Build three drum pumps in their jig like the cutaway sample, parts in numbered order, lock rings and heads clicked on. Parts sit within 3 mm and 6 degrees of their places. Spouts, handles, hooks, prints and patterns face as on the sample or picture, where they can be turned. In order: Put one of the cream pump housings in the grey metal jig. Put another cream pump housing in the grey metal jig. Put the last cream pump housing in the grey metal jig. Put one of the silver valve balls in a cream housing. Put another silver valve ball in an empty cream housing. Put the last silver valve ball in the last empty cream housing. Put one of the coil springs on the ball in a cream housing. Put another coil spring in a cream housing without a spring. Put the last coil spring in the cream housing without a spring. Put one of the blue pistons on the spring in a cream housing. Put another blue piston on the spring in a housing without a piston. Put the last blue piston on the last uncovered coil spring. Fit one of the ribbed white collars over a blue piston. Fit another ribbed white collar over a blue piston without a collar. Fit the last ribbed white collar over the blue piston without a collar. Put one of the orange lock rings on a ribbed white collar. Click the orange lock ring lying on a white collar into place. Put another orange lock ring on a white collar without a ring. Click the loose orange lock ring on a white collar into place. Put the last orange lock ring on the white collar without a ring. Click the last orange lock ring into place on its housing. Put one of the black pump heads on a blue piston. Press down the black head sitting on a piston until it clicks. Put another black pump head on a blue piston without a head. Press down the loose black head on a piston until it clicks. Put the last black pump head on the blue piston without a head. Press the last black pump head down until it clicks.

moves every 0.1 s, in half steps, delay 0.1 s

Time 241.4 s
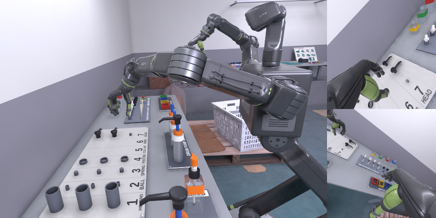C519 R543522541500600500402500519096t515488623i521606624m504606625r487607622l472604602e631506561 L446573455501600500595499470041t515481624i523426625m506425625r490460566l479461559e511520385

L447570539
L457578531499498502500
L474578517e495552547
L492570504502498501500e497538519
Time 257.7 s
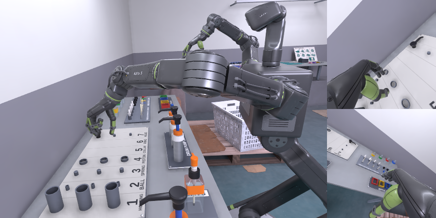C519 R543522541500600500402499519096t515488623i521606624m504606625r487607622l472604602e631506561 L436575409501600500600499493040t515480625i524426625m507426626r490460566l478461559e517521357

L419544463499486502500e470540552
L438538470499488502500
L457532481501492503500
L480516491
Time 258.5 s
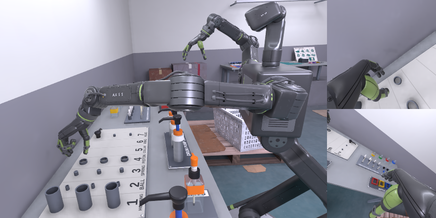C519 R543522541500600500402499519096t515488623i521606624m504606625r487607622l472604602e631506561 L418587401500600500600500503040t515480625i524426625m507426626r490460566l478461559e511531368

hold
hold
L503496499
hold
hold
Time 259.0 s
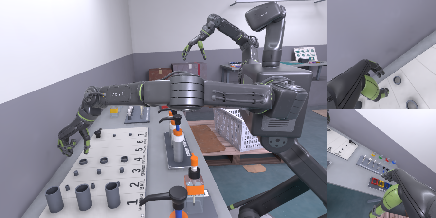C519 R543522541500600500402500519096t515488623i521606624m504606625r487607622l472604602e631506561 L418587401500600500600500503040t515480625i524426625m507426626r490460566l478461559e511530368

hold
B500500496
B500500483
B500500465
B500500450
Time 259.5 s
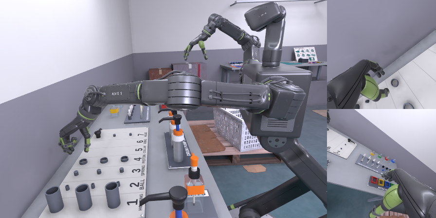C519 R548522544500600501403500524096t515488623i521606624m504606625r487607622l472604602e637506559 L416587411500600500600500498040t515480625i524426625m507426626r490460566l478461559e508530373

B500500441
L502496501 B500500437
B500500438
B500500447
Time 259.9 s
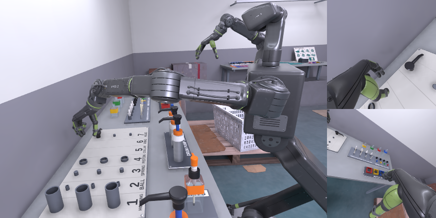C519 R569522553500600500409500542096t515488623i521606624m504606625r487607622l472604602e659506552 L415586447500600500598500479040t515480625i524426625m507426626r490460566l478461559e497530393

B500500460
B500500477
hold
hold
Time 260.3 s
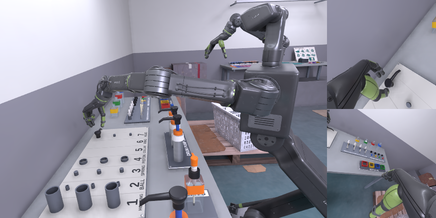C519 R578522556500600500413499549096t515488623i521606624m504606625r487607622l472604602e668506547 L416586463500600500596500472040t515480625i524426625m507426626r490460566l478461559e494531402

hold
hold
hold
L500514500
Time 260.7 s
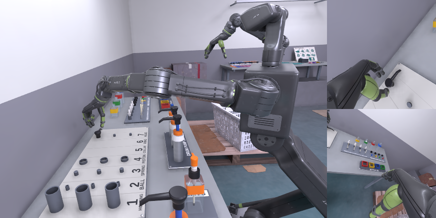C519 R578522556500600501413500549096t515488623i521606624m504606625r487607622l472604602e668506547 L416587462500600500596500472040t515480625i524426625m507426626r490460566l478461559e494531401

L498530499
L498544499
L499546497
L501538498
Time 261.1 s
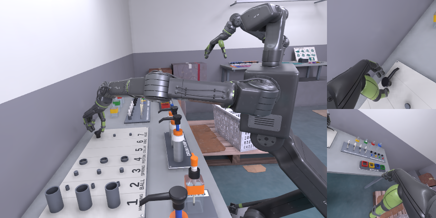C519 R578522556500600501413500549096t515488623i521606624m504606625r487607622l472604602e668506547 L415595462500600500596500472040t515480625i524426625m507426626r490460566l478461559e493535402

L502524497
L501508498
hold
hold
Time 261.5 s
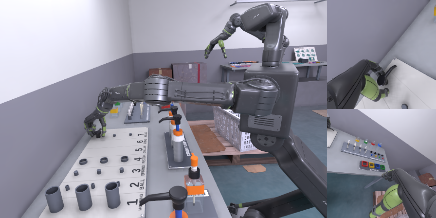C519 R578522556500600501413500549096t515488623i521606624m504606625r487607622l472604602e668506547 L415599462500600500596500472040t515480625i524426625m507426626r490460566l478461559e493537402

Lt500494500i500505500m500506500
hold
L503498499t500494500i500505500m500506500
Lt500495500i500505500m500506500
L501498498t500495500i500505500m500506500
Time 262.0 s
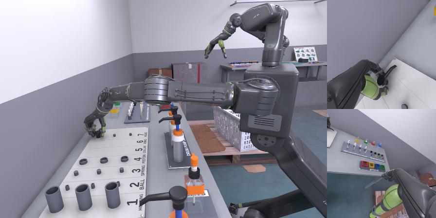C519 R578522556500600501413500549096t515488623i521606624m504606625r487607622l472604602e668506547 L415599463500600500596500472028t515474625i524431625m507432626r490460566l478461559e493537402

Lt500495500i500505500m500506500
Lt500495500i500505500m500506500
Lt500500499i500505500m500502499
Lt500500499i500503500
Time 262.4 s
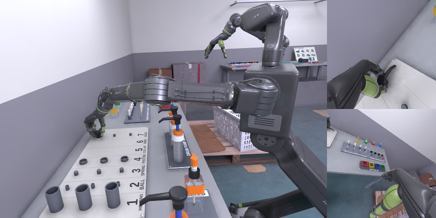C519 R578522556500600501413500549096t515488623i521606624m504606625r487607622l472604602e668506547 L415599463500600500596500472019t515471625i524437626m507438627r490460566l478461559e493537403

Lt500491498i499503499m499506498r500500499
Lt501483496i499505498m499509497r500500497l501499498
Lt502478494i498508497m499511496
L501494498t502481494r500500497l501499497
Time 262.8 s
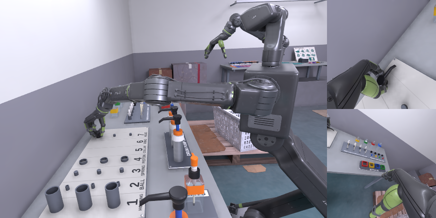C519 R578522556500600501413500549096t515488623i521606624m504606625r487607622l472604602e668506547 L415599463500600500596500472015t515468624i524438625m506439626r490460565l479461558e493537402

L501480498i498509497m499511495r500500497
L506464499l500500498
L526454498t501483494m500511495r500500497l500500498e504464476
L549448495500502500500e507448457
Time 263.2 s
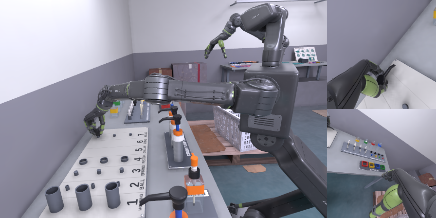C519 R578522556500600501413500549096t515488623i521606624m504606625r487607622l472604602e668506547 L416594463500600500596500472014t515467624i523438625m505439626r490460561l479460556e493533400

L569446494500504500500r500500497l500499498e512444446
L584444494500504500500
L588444494500504500500i499509497r500499497l500499498
L591446494501504498500
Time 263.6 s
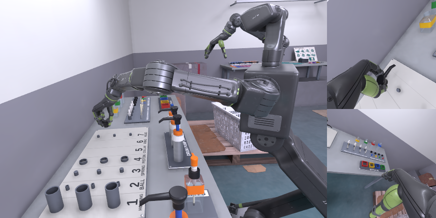C519 R578522556500600501413500549096t515488623i521606624m504606625r487607622l472604602e668506547 L432583462499600500595501470014t515467624i523438625m507439626r490460559l479459553e497521387

L593448495499504497500
L591450494498504499500r499499499l500499499e522460464
L592450496498504499500e522462467
L594452496499504497500e523468470
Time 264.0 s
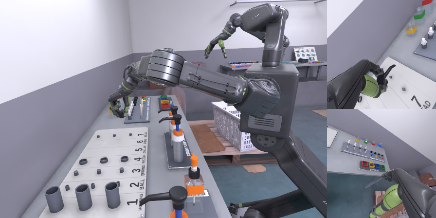C519 R578522556500600501413500549096t515488623i521606624m504606625r487607622l472604602e668506547 L452572460499600500594501467014t515468624i524438625m507439626r490458557l478459552e501513378

L595454494501504498500r500499499l500500499e523472472
L595454494501504498500e521474476
L594456496499504497500e521472480
L594460496498506499500e522470486
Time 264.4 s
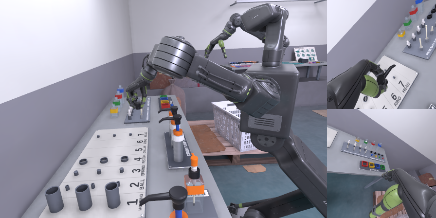C519 R578522556500600501413500549096t515488623i521606624m504606625r487607622l472604602e668506547 L472562459499600501593501464014t515468624i524438625m507439626r490458556l478458551e506507373

L597462495e522472488
L598466494501504498500e522472493
L597476495499506497500e521472497
L590488495e517474504
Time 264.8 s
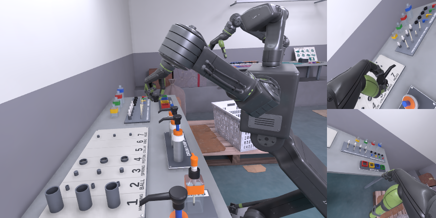C519 R578522556500600501413500549096t515488623i521606624m504606625r487607622l472604602e668506547 L494555458499600501592501461014t515468624i524438625m507439626r490457556l478458551e511501370

L564508497498502499500e507486507
L537520498500502500500e500494507
L516518498
hold
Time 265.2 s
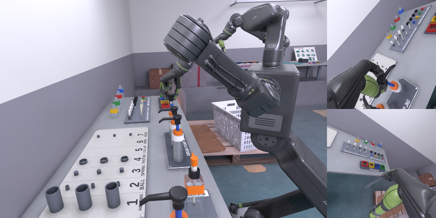C519 R578522556500600501413499549096t515488623i521606624m504606625r487607622l472604602e668506547 L506557457499600500591501459014t515468624i524438625m507439626r490457556l478458551e512499372

hold
hold
L500504500499500504500
L502510501497500508500t500483494r500499500
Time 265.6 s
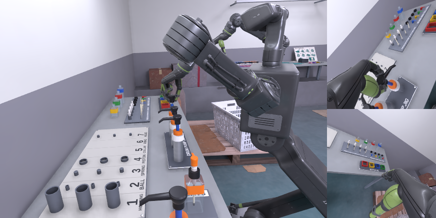C519 R578522556500600501413499549096t515488623i521606624m504606625r487607622l472604602e668506547 L506557457499600500591501459014t515468624i524438625m507439626r490457556l478458551e512498372

L500514500
L498516499
L499518497
L499516497
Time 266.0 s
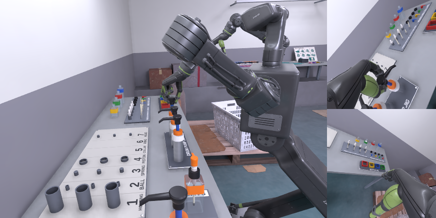C519 R578522556500600501413499549096t515488623i521606624m504606625r487607622l472604602e668506547 L506561457496600499591503459014t514468624i524439625m507439626r490457556l478458551e511499374

L499514497500500500500
hold
hold
L499504497t501487496i499506498m499508497
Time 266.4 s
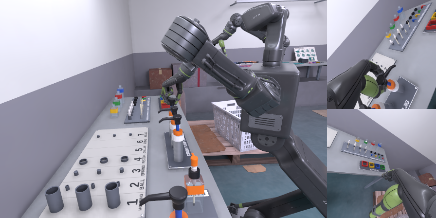C519 R578522556500600501413499549096t515488623i521606624m504606625r487607622l472604602e668506547 L506561457495600499591504459013t514467624i524439625m507439625r490457556l478458551e510499374

L499498497t500496499i500502499m500503499
Lt500501500i500499500m500499500
Lt500503500i500497500m500497500
Lt500504500i500495500m500495500
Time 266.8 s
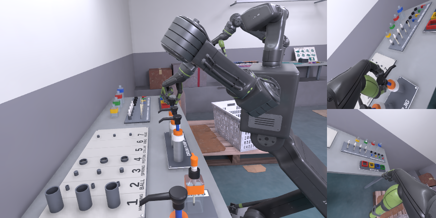C519 R578522556500600501413499549096t515488623i521606624m504606625r487607622l472604602e668506547 L506561457496600499591503459018t514470624i524438625m506438626r490457556l478458551e511499374

L499496497t500509500i500490500m500489499r500502503l500502504
L499480497501500496500m500491499r500501503l500501503
L498466499499500490500t501505500i500495500m500495500r500502507l501502506
L498460499501500488500r500501503l501500504
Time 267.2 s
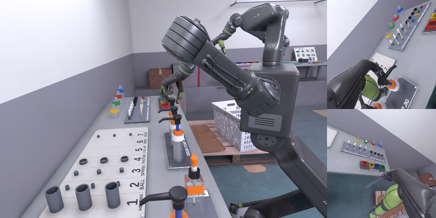C519 R578522556500600501413499549096t515488623i521606624m504606625r487607622l472604602e668506547 L506558457499600498591500459035t514478624i524428625m506428625r490458560l478460554e511499373

L498464499499500490500
L498476499r500500502l500500502
Lr500500503l500500502e507494497
L501498498
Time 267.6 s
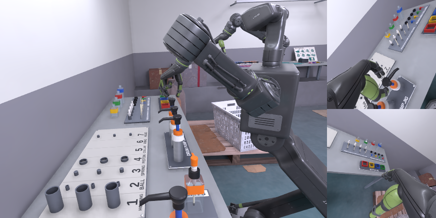C519 R578522556500600501413499549096t515488623i521606624m504606625r487607622l472604602e668506547 L506553457504600498591496459035t515478624i524428625m506428625r490459563l478460558e512498372

Lr500500502
Lt500496500i500503500m500505500r500501502l501501501
hold
Li500503501m500505500
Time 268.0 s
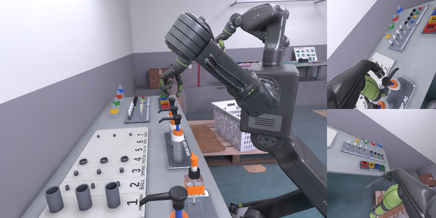C519 R578522556500600501413499549096t515488623i521606624m504606625r487607622l472604602e668506547 L507553457504600498591496459030t515476624i524430625m506432625r490460566l479461560e513498372

Lt500497501i500503501m500505500
Lt500497500i500504500m500505500
Lt500496500i500506500m500505500
L498500499501500498500t500495500i500506500m500505500
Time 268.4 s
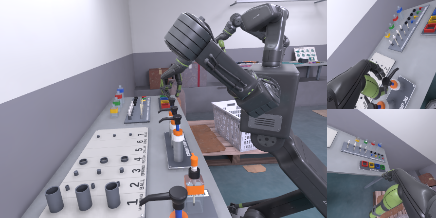C519 R578522556500600501413499549096t515488623i521606624m504606625r487607622l472604602e668506547 L507553457504600498591496459021t515472624i524435625m506437625r490460566l479461560e513498372

Li500505500m500505500
Lt500496500i500506500m500505500
Lt500495500i500506500
Lt500495500
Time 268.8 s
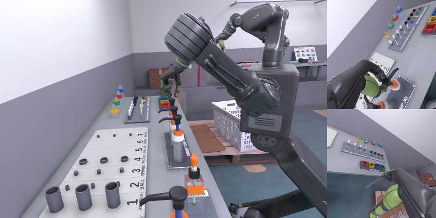C519 R578522556500600501413499549096t515488623i521606624m504606625r487607622l472604602e668506547 L506553457504600499591495459010t515467624i524442626m506443625r490460566l479461560e513498372

Lt500495500
Lt500494498i499504499m500504499r500500499l500500499
Lt500498500i500500499m500501500r500499500l500499500
Li500499500l500499500
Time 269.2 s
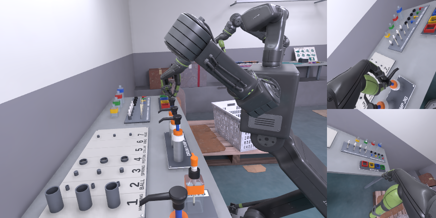C519 R578522556500600501413499549096t515488623i521606624m504606625r487607622l472604602e668506547 L506553457504600498591495459000t516461624i523446625m506446625r490460565l479461559e513498372

L499502497r500500501l500500501
L499506497m500499500
L499508497
L499510497
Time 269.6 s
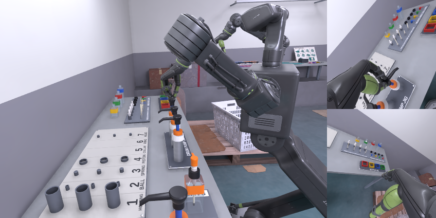C519 R578522556500600501413499549096t515488623i521606624m504606625r487607622l472604602e668506547 L507554457504600498591495459003t515462625i524444626m506445625r490460566l479461560e512498372

L499512497501500498500l500500499
L501518496
L502524494
L502532494498500496500m500499501
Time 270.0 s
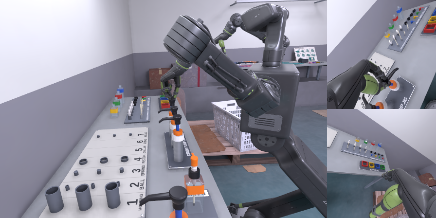C519 R578522556500600501413499549096t515488623i521606624m504606625r487607622l472604602e668506547 L506555457504600500591497459003t515463625i524445625m506445624r490460566l479461559e512499371

L501538491
L501542491496500495500
Lt500498499m500498502
Lm500497502
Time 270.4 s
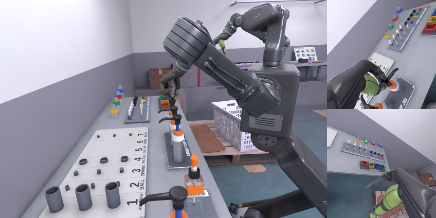C519 R579522555499600501413499549096t515488623i521606624m504606625r487607622l472604602e668506547 L506556457504600501591497459003t515464625i523446625m506446624r490460566l479461559e511500371

L503522492t500497499i501497501m500496502
L503508495495500497500i501497502
L502494497m500496503
L501482498498500499500t499500500i500498501e507488500
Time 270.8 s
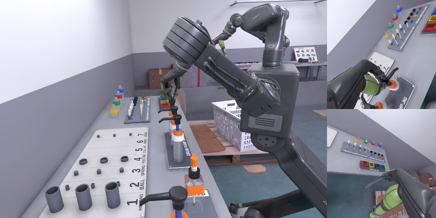C519 R578522556500600501413499549096t515488623i521606624m504606625r487607622l472604602e668506547 L507556457505600499591495459004t515462624i524443626m506443626r490460566l479461559e511500371

L500482500t500501500m501499501e507488500
Li500501499m500502498
hold
hold
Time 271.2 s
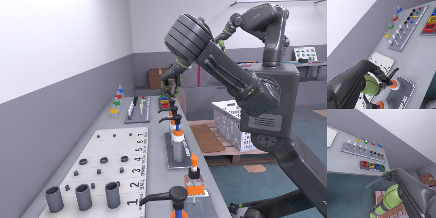C519 R578522556500600501413499549096t515488623i521606624m504606625r487607622l472604602e668506547 L507554457505600499591495459004t515462624i524444625m506444625r490460566l479461559e512498371

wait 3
L497500498
hold
L499500497
hold
hold
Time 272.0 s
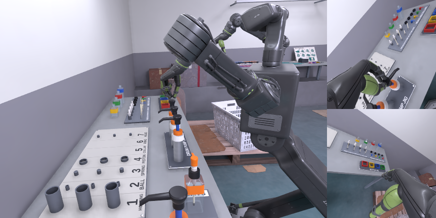C519 R578522556500600501413499549096t515488623i521606624m504606625r487607622l472604602e668506547 L506554457505600499591495459004t515462624i524444625m506444625r490460566l479461559e512499371

L513500513502500501500
L529502529502500504500
L536506536
L534510535499500504500
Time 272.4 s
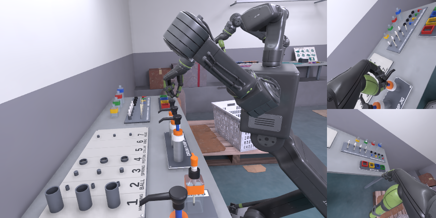C519 R578522555500600501413499549096t515488623i521606624m504606625r487607622l472604602e668506547 L511555462503600500591497459004t515462624i524444625m506444625r490460566l479461559e512495378

L525520527501500506500
L512528515e500492529
L489520509
L469504510
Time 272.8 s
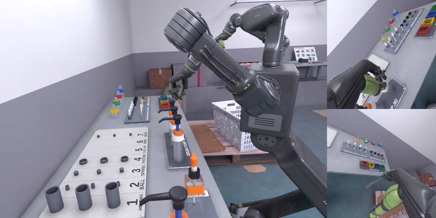C519 R578522556500600501413499549096t515488623i521606624m504606625r487607622l472604602e668506547 L514559467500600500591500459004t515462624i524444625m506444625r490460566l479461559e512493385

L458500508
L453500505
L453498495
L455500484
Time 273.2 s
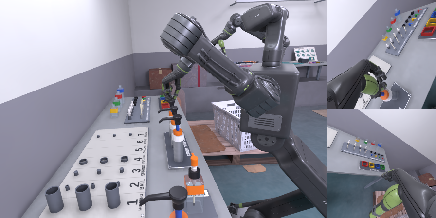C519 R578522556500600501413499549096t515488623i521606624m504606625r487607622l472604602e668506547 L504559468501600500591499459004t515462624i524444625m506444625r490460566l479461559e510497383

L460500473
L467498466e501512462
L478498471
L489498481
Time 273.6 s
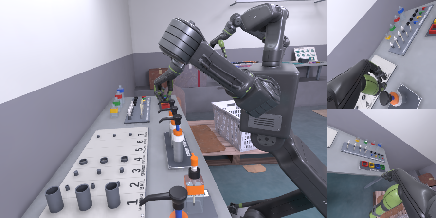C519 R578522555500600501413499549096t515488623i521606624m504606625r487607622l472604602e668506547 L497559463500600500591500459004t515462624i524444625m506444625r490460566l479461559e509500376

L494500487
L497498491
L497494498
L498490503
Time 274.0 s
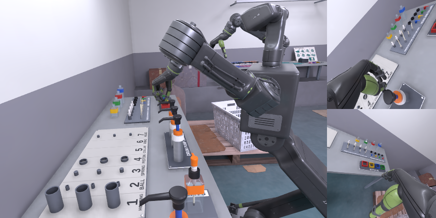C519 R578522556500600501413499549096t515488623i521606624m504606625r487607622l472604602e668506547 L496559461500600500591500459004t515462624i524444625m506444625r490460566l479461559e509501374

L501478503
L502470501
L501478498
hold
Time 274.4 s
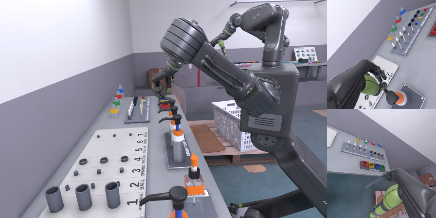C519 R578522556500600501413499549096t515488623i521606624m504606625r487607622l472604602e668506547 L496554462500600500591500459004t515462624i524444625m506444625r490460566l479461559e510499374

hold
hold
L498468499
L501436498
L509418494e523472494
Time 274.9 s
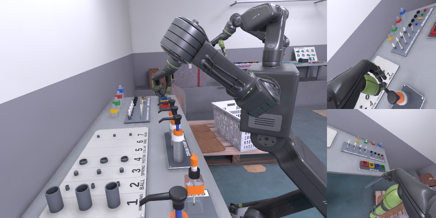C519 R578522556500600501413500549096t515488623i521606624m504606625r487607622l472604602e668506547 L496550462500600500591500459004t515462624i524444625m506444625r490460566l479461559e512498374

L516420491499500497500e526472493
L523454487
L530498484498500496500
L531546482499500494500
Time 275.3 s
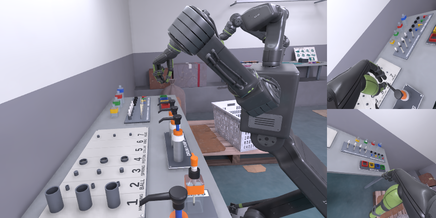C519 R578522556500600501413499549096t515488623i521606624m504606625r487607622l472604602e668506547 L500537460501600500591499459004t515462624i524444625m506444625r490460566l479461559e515494372

L528578483
L519582489499500497500e486518496
L509566494e489512502
L504540498
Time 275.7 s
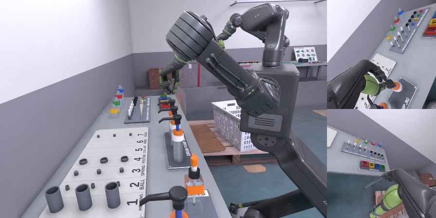C519 R578522555500600501413499549096t515488623i521606624m504606625r487607622l472604602e668506547 L506553457504600499591496459004t515462624i524444625m506444625r490460566l479461559e513498371

L501518498
L501508498
L502508497499500497500
hold
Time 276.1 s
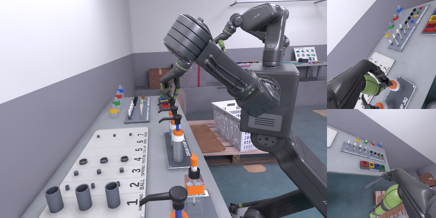C519 R578522556500600501413499549096t515488623i521606624m504606625r487607622l472604602e668506547 L506556457504600500591497459003t515462624i524445625m506444625r490460566l479461559e512499371

Lt500497499i499500500m500501499r500500499
L501502498t501492497i499503499m500504498r500500497l500500498
L503496499t501488496i499505499m500506498l501500497
L501494498t501488496i499506498m500506498r500500497
